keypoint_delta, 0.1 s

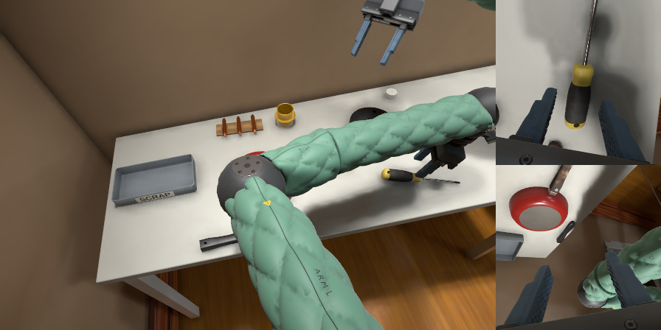R 236 398 571, -45 70 -56, 78 0 -62, 58. L 394 647 433, -19 98 5, -26 0 -97, 47. Base. Camera 716, -8 81 58, 100 10 0

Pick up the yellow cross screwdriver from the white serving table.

R500500500 L506530498511501495500501497 B500500500
